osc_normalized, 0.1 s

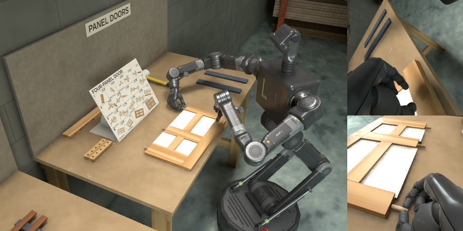R 431 -329 -1, -38 42 -82, 74 67 0, 0, tips 18 35 107, 19 54 108, 7 44 67, -10 41 60, -22 40 55. L 312 -95 67, 19 -19 -96, 71 71 0, 14, tips 15 -26 124, 15 -68 125, 6 -43 74, -10 -40 66, -22 -39 60. Base. Camera 1034 1223 1100, -27 -78 -57, -95 33 1

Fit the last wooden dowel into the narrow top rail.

[-0.007, 0.005, -0.003, 0.000, 0.000, 0.000, 1.00, 0.000, 0.000, 0.000, 0.000, 0.000, 0.000, 0.000, 0.000, 0.000, 0.000, 0.000, 0.000, 0.000, 0.000, 0.000, 0.000, 0.000, 0.000, 0.000, 0.000, 0.000, 0.70, 0.000, 0.000, 0.000, 0.000, 0.000, 0.000, 0.000, 0.000, 0.000, 0.000, 0.000, 0.000, 0.000, 0.000, 0.000, 0.000, 0.000, 0.000]
